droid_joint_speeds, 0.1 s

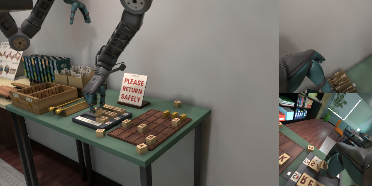R joints 58 54 -116 110 -95 69 56, 196 -257 873, 0 0 -100, -100 -1 0, 13, tips 15 27 124, 16 66 125, 6 44 63, -10 42 56. L joints 25 13 -28 132 6 -114 33, 458 117 1211, 0 0 -100, -100 0 0, 96, tips 15 12 123, 21 -106 124, 4 -106 125, -13 -107 122. Torso joints 548. Camera -414 -1000 1235, 73 61 -31, 63 -78 -6

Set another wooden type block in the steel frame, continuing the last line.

[-0.03, -0.12, 0.03, -0.07, 0.01, 0.00, 0.05, 1.00, 0.000, 0.000, 0.000, 0.000, 0.000, 0.000, 0.000, 0.000, 0.000, 0.000, 0.000, 0.000, 0.01, 0.00, 0.00, -0.01, 0.00, 0.00, 0.00, 0.00, 0.000, 0.000, 0.000, 0.000, 0.000, 0.000, 0.000, 0.000, 0.000, 0.000, 0.000, 0.000, 0.000]
